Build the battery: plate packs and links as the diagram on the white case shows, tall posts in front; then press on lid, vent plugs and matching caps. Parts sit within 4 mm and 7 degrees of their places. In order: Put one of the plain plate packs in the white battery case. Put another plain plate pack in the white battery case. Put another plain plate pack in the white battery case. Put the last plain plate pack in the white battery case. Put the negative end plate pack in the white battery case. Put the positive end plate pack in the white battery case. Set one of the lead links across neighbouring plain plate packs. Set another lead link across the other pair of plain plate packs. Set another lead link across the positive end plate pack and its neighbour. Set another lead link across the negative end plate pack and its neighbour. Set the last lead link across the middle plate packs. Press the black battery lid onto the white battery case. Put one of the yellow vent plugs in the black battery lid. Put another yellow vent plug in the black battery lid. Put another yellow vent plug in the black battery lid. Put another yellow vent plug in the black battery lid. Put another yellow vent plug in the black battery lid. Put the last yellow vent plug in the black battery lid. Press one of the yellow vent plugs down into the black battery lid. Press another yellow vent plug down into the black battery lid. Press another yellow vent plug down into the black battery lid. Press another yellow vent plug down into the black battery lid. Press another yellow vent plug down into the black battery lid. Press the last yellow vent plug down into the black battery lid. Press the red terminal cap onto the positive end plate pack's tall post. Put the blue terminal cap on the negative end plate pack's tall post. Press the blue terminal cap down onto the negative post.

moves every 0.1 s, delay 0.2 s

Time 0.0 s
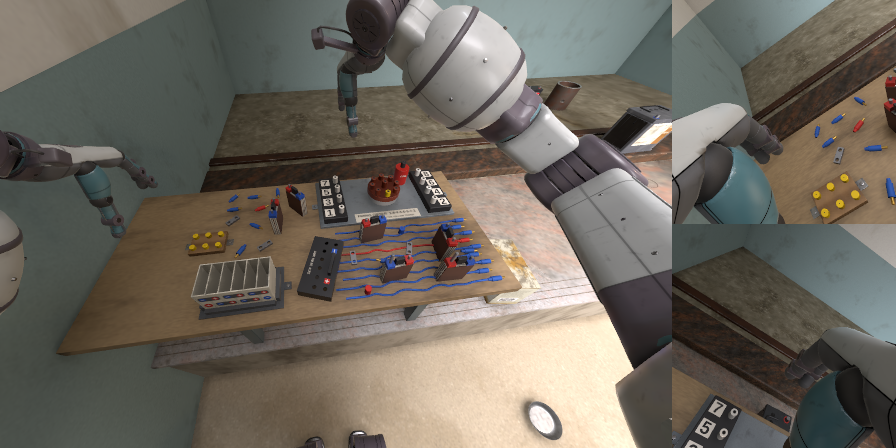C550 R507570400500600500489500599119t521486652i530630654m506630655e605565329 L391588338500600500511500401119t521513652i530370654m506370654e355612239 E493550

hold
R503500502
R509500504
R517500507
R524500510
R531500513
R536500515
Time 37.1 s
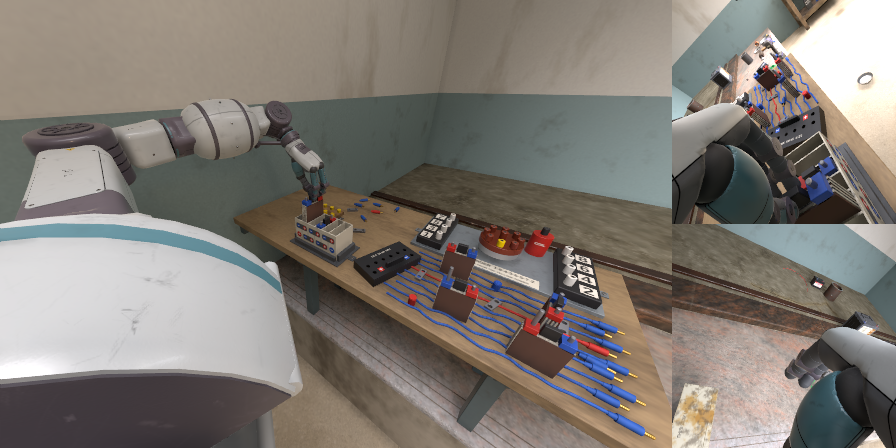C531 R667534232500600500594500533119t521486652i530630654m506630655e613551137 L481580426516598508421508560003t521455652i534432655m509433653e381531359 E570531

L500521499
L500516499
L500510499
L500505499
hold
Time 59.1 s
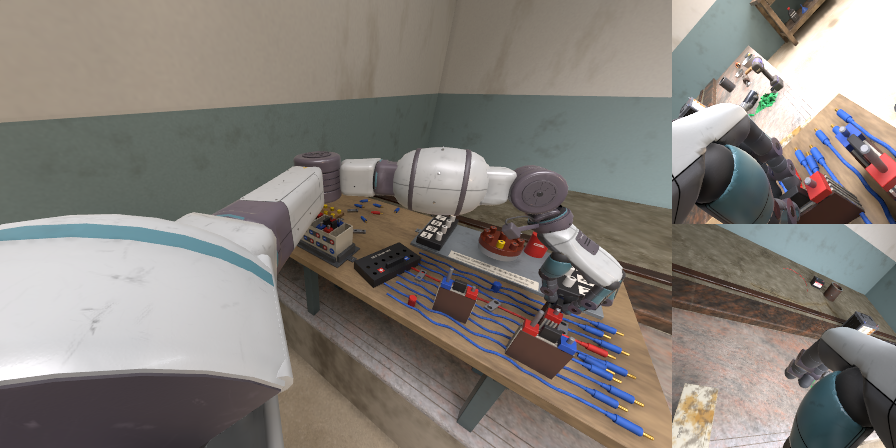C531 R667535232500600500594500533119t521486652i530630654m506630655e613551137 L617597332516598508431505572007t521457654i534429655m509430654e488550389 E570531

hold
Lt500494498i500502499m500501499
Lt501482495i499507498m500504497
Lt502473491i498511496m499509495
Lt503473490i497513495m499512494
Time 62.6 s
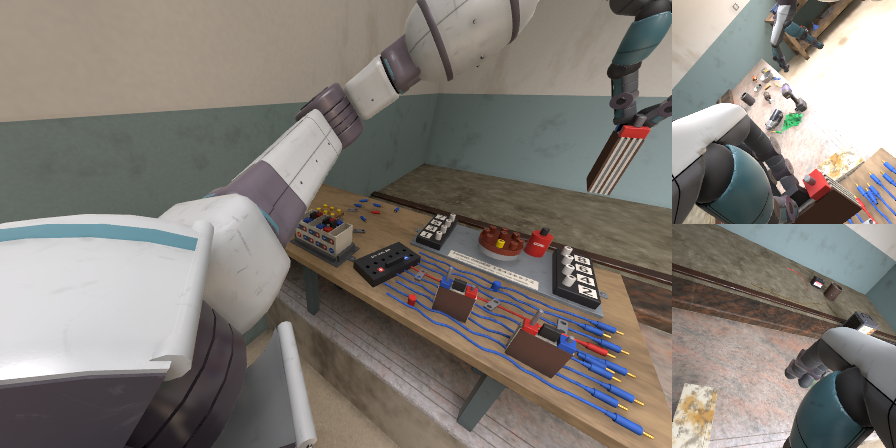C531 R667535232500600500594500533119t521486652i530630654m506630655e613551137 L606508347517598509431505572002t521454653i532429655m508434654e492518385 E570531

L459496542500499501500e463509508
L458496541e464508506
L456497541500499501500e464508505
L455498540e466510504
L457497536e469509503
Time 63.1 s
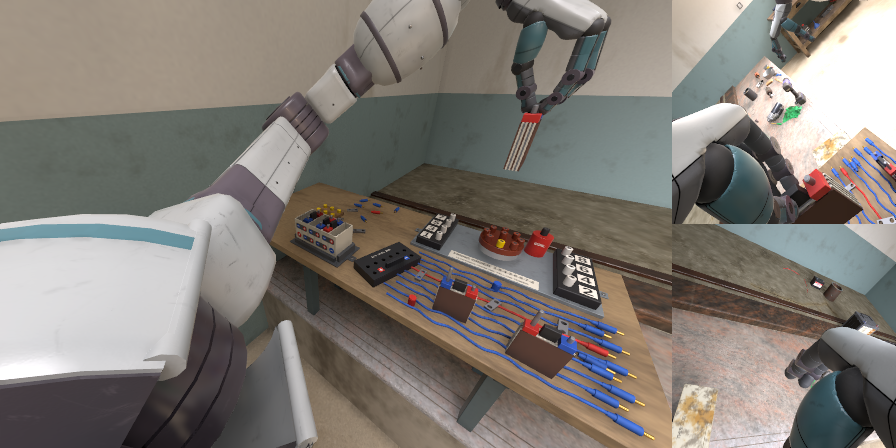C531 R667535232500600500594500533119t521486652i530630654m506630655e613551137 L582507371516598508430506571002t521454653i532429655m508434654e473523390 E570531

L472498523500499501500e480505501
hold
L501498498
hold
Lt501475490i498516494m500511494
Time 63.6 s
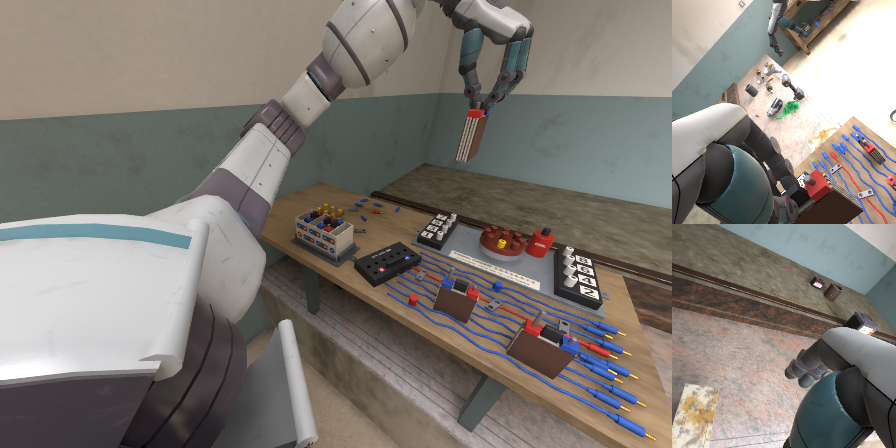C531 R667535232500600500594500533119t521486652i530630654m506630655e613551137 L573506379516598508429506570002t521454653i532429655m508433654e464525390 E570531

hold
L498498500
hold
hold
hold
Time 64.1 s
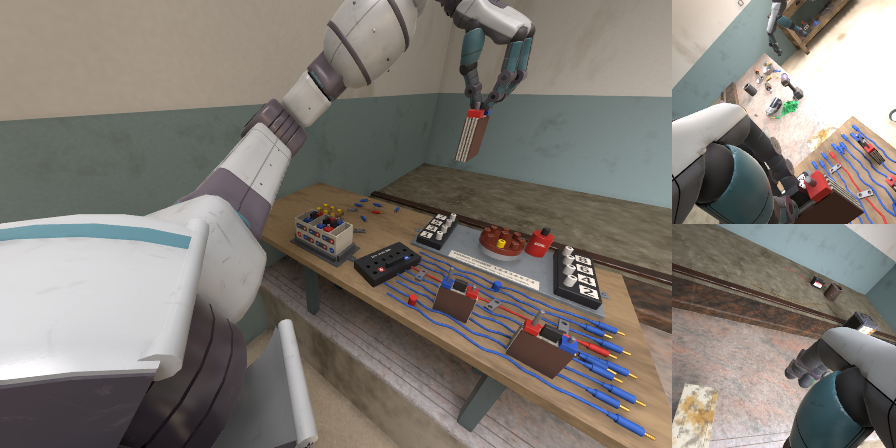C531 R667535232500600500594500533119t521486652i530630654m506630655e613551137 L573506379516598509429505570002t521454653i533430655m509433654e464525390 E570531

L480498513
L460497528
L447497537499499500500
L446498535
L448498532
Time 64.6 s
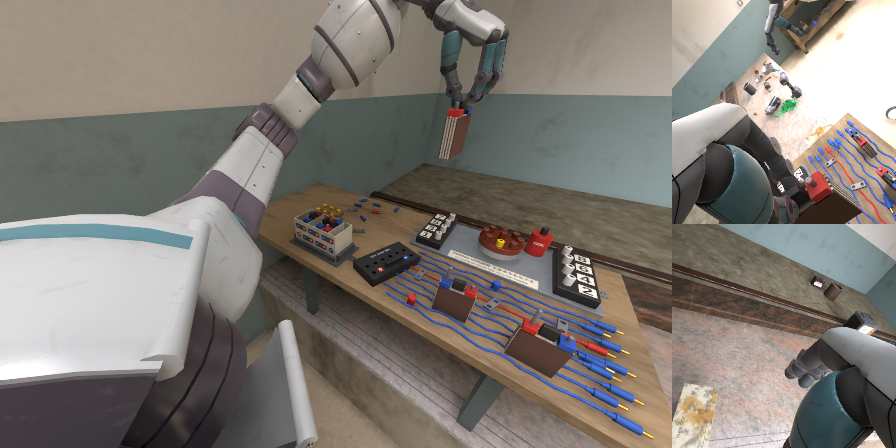C531 R667535232500600500594500533119t521486652i530630654m506630655e613551137 L558506390516598508429506570002t521454653i533430655m509433654e455528390 E570531

L449498529500499501500
L448497528
L446498527
L445498526500499501500
L444499525
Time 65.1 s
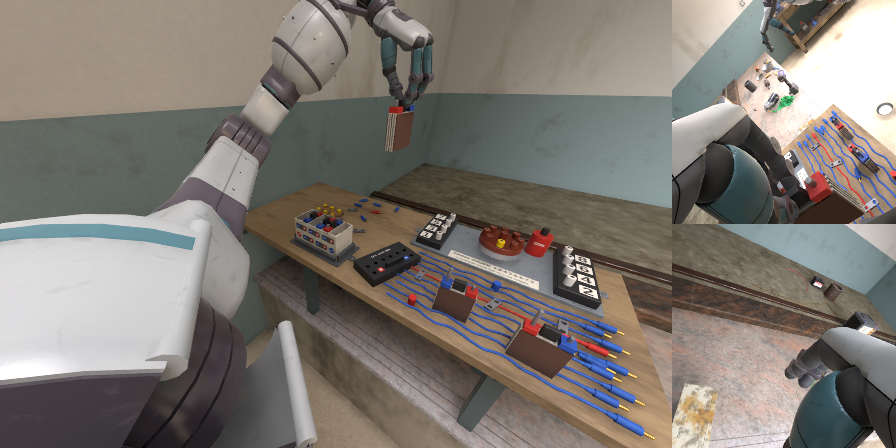C531 R667535232500600500594500533119t521486652i530630654m506630655e613551137 L531507405516598508428506569002t521454653i533430655m509433654e439533389 E570531

L444499523
L447499519
L462498513500499501500
L479498507
L490499503
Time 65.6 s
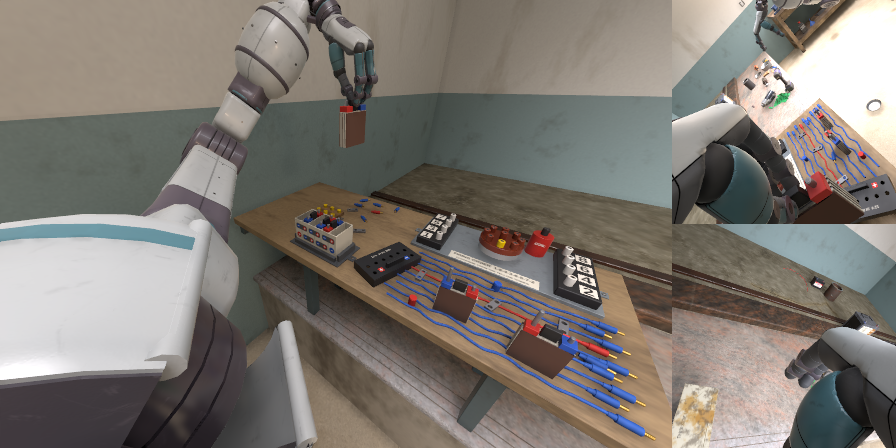C531 R667535232500600500594500533119t521486652i530630654m506630655e613551137 L508507415516598508427506568002t521454653i533430655m509433654e427537386 E570531

L492499502
L490499502
L489498503e494500498
Re500498499 L489499503e491497497
Re500499499 L490498502e490495496
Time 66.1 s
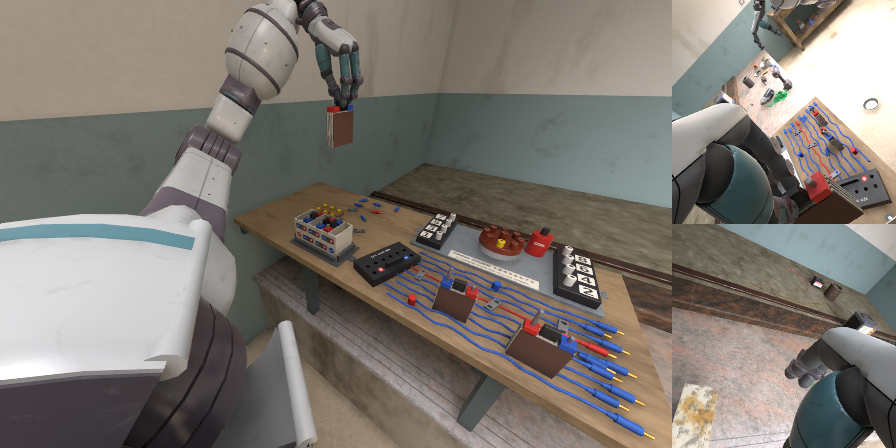C531 R667535232500600500594500533119t521486652i530630654m506630655e613552137 L502508417515598508427506568002t521454653i533430655m509433654e424538385 E570531

L490499502t503474490e492496495
L489497503
L487497503
L478505505
L465518508500499500500
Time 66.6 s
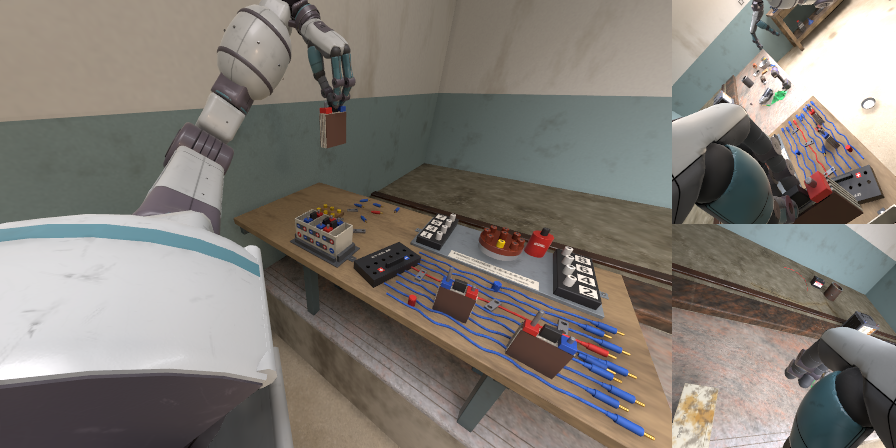C531 R667535232500600500594500533119t521486652i530630654m506630655e613551137 L497508419515599508427505568002t521454653i533430655m509433654e420536383 E570531

L467534508
L480547504
L494556501
L500558500
L501558500
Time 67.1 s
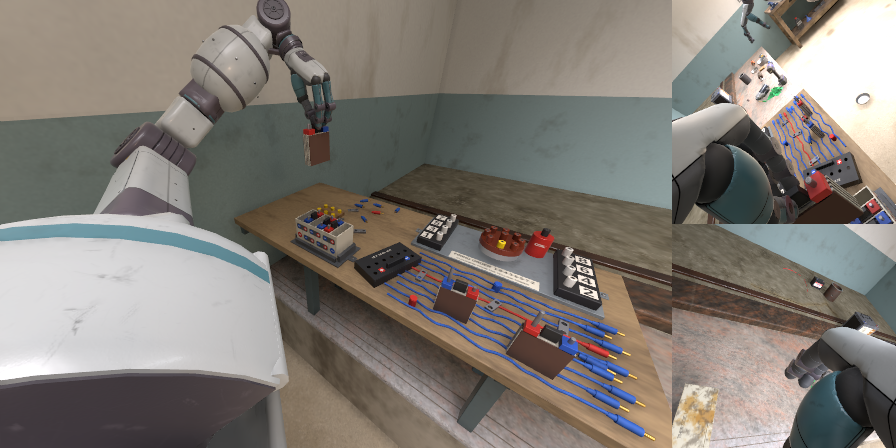C531 R667535232500600500594500533119t521486652i530630654m506630655e613551137 L486528422515599508426505567002t521454653i533430655m509433654e399535372 E570531

L500557499
L499552499
L499543499
L500531500
L501522499
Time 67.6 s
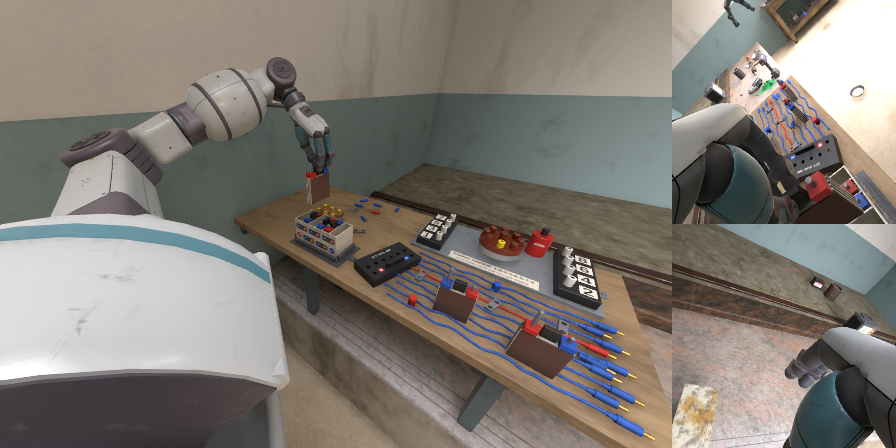C531 R667535232500600500594500533119t521486652i530630654m506630655e613551137 L486556422515599508426506567002t521454653i533430655m509433654e387535364 E570531

L500511499
L500503499
hold
hold
hold
